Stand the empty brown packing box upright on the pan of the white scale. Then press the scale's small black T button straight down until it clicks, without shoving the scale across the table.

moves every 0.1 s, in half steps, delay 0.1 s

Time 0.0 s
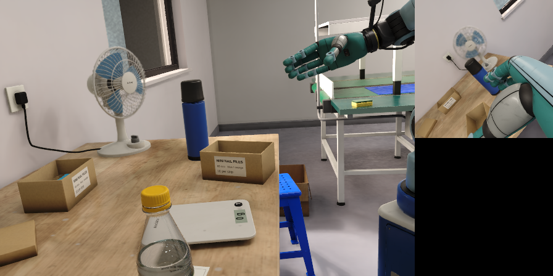C514 R565515489420533450448505585114t518487647i525624648m505625649r485625645l467623622e642455394

hold
R498502501502498501500t500503501i500496501m500496500r500496500l500497501
R496504499507494502500t500507501i500493501m500493500r500493500l500495503e503504512
R489508499511488503500t500510501i500491500m500490500r500490500l500493504e507506523
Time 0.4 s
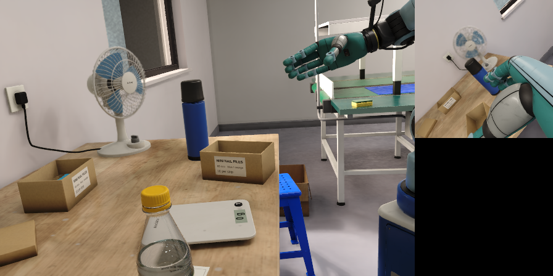C514 R565515489420533450448504585114t518489647i525621649m505622649r485623645l467621623e642455394

R483512499518482505500t500511500i500490500m500489500r500490500l500494503e509504539
R477518500525476507500t500510500i500490500m500489500r500489500l501494503
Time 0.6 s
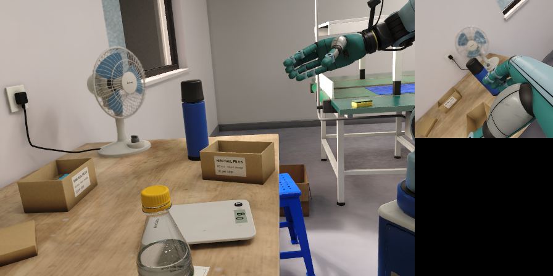C514 R564516489422535448445501583101t518496648i525615649m505616649r485616645l467617626e643456397

R473522502530472510500t500510500i500490500m500489500r500489500l500495502
R469524501534468511500t500511500i500490500m500489500r500489500l500494502
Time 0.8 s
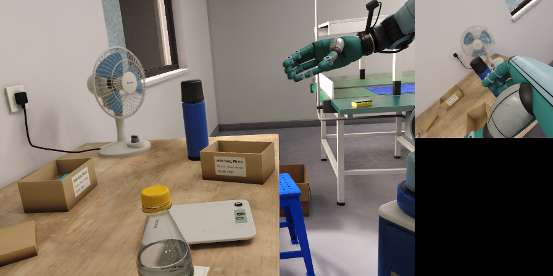C514 R562518488425537445439494579088t518503648i525608649m505609649r485609645l467612628e643455402

R468524499535468513500t500511500i500490500m500489500r500490500l500492502
R466524499537466512500t500510500i500489500m500489500r500490500l500490501
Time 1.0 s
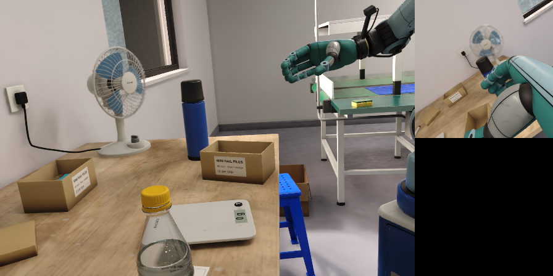C514 R560520488429540442433485572074t518509648i525602649m505602649r485602645l467608629e644454410

R466524499537466512500t500509500i500489500m500490500r500489500l500490500
R466524499537466512500t500509500i500489500m500489500r500489500l500490500
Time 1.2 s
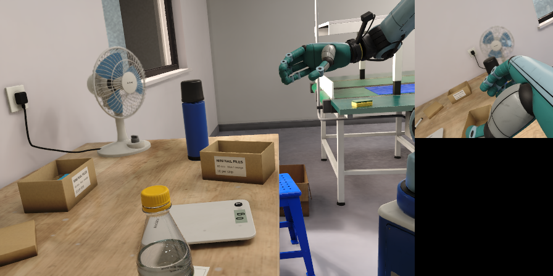C514 R557522488434545440425473561058t518517648i525593649m505593649r485594645l467599630e643453417

R466524497535466513500t500509500i500489500m500489500r500489500l500490500
R466526497535468513500t500509500i500494500m500493500r500494500l500490500
